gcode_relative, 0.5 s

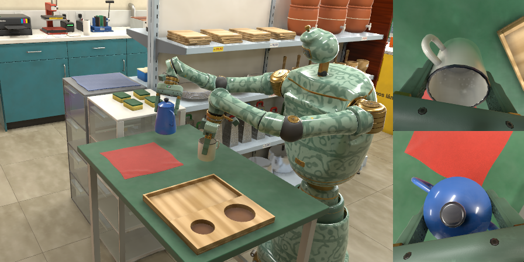R 618 -412 955, 33 34 -88, 72 -69 0, 81. L 580 -101 901, 13 -10 -99, 65 76 0, 71. Base. Camera 1321 1089 1544, -46 -80 -38, -88 48 6

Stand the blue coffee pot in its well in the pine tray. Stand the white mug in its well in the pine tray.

T1 G91 G1 X0.0 Y0.0 Z0.0 A0.0 B0.0 C0.0 S71.2
T2 G91 G1 X0.0 Y0.0 Z0.0 A0.0 B0.0 C0.0 S60.7
M100 (base) 44.9 59.9 -2.6
